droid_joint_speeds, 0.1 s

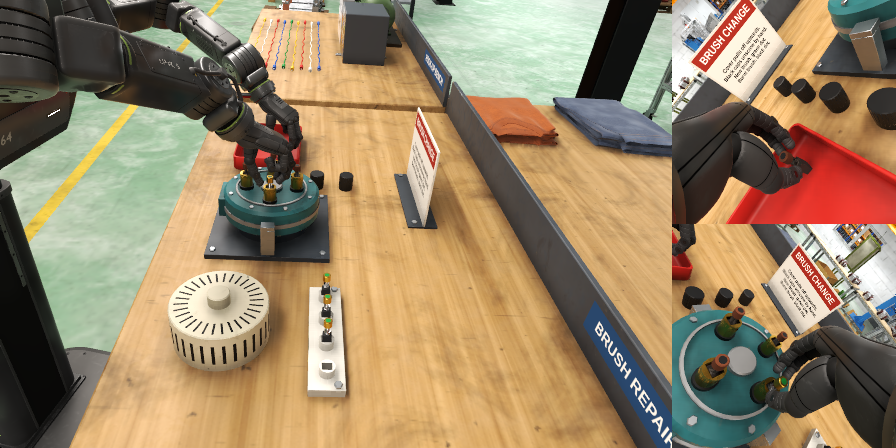R joints 114 15 -118 105 67 -42 69, 505 68 1011, 5 2 -100, 80 60 5, 19, tips 12 23 104, 20 55 105, 5 55 105, -8 34 55, -18 34 48. L joints 110 92 -127 122 58 -40 34, 447 364 928, 5 -1 -100, -98 17 -5, 19, tips 13 -24 104, 20 -55 105, 6 -55 105, -8 -34 55, -18 -33 49. Torso joints 728. Base. Camera 731 -655 1435, -12 82 -56, 98 19 7

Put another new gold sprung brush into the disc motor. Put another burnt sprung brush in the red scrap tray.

[0.20, 0.16, 0.07, -0.03, 0.39, -0.09, -0.27, 0.76, 0.000, 0.000, 0.000, 0.000, 0.000, 0.000, 0.000, 0.000, 0.000, 0.000, 0.000, 0.000, 0.000, 0.000, 0.000, 0.27, 0.08, 0.46, 0.14, 0.56, -0.60, -0.29, 0.77, 0.000, 0.000, 0.000, 0.000, 0.000, 0.000, 0.000, 0.000, 0.000, 0.000, 0.000, 0.000, 0.000, 0.000, 0.000, 0.001, 0.000, 0.000, 0.00]
